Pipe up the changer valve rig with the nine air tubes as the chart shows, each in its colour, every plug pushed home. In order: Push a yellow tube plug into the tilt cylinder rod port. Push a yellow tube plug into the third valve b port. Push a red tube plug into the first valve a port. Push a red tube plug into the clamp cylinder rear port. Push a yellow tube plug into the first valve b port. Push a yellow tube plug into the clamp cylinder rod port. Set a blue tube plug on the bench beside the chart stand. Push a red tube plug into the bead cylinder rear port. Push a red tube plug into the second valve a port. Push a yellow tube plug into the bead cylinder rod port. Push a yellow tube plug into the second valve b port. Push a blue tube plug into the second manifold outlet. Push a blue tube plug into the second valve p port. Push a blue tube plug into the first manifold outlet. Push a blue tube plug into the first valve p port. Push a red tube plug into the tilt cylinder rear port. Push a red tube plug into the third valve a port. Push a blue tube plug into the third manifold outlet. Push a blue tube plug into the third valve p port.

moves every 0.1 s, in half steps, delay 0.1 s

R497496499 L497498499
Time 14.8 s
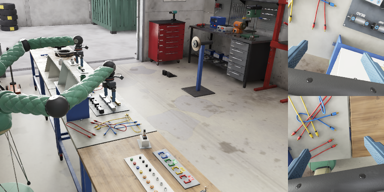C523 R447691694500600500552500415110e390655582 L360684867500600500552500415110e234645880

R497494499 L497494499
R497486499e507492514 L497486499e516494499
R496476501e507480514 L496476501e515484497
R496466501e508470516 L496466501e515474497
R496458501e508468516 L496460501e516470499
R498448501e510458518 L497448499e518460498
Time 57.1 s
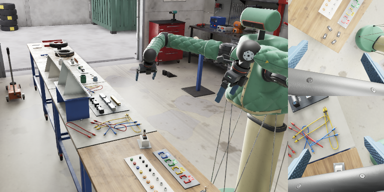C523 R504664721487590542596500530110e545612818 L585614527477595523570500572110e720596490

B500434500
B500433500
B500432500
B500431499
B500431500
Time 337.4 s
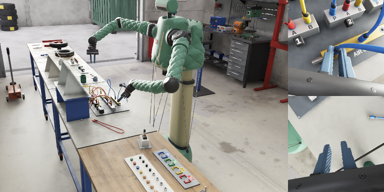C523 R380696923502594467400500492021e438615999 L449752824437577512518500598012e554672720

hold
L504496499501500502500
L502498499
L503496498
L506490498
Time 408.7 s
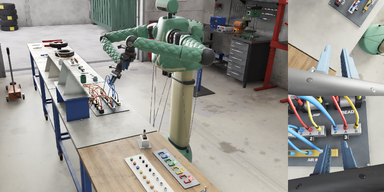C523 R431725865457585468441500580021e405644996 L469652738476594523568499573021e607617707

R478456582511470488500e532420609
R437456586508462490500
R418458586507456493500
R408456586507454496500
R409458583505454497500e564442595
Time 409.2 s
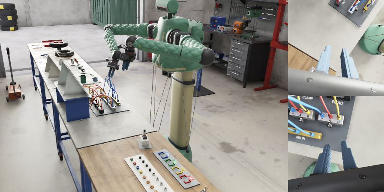C523 R423715884474590466421500562021e415628999 L469652738476594523568500573021e607617707

R408458581505454497500e558452579
R408458581508454497500e552464564 Le484500498
R410458582508456497500e542476549 Le487500499
R412460584507456500500e537484540
R418462579506458501500 Le486506497
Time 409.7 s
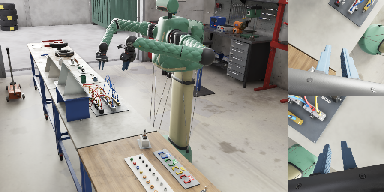C523 R397704907492593464403501523021e434616999 L469653738476594523568499573021e607617707

R425464575506460501500
R436472562507466500500e505494504 Le485510496
R449472546504474499500e496490498
R473486525503484501500e492492491
R493494512
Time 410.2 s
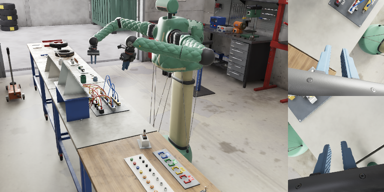C523 R381697922502594467400500495021e438615999 L469652739476594523568499573021e607617707

hold
hold
hold
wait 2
R503500501
hold
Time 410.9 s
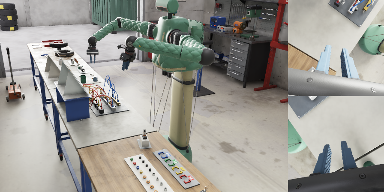C523 R380696924503594467400500492021e438615999 L469652738476594523568499573021e607617707

hold
R503496501
hold
hold
hold
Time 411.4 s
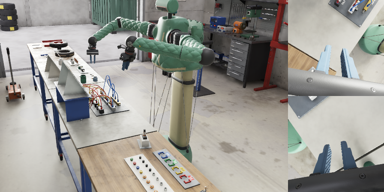C523 R380696923503594467400500492021e438615999 L469652738476594523568499573021e607617707

hold
hold
hold
hold
hold
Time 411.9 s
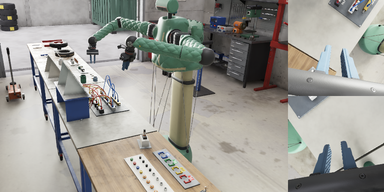C523 R380696923503594467400500492021e438615999 L469652738476594523568499573021e607617707

done
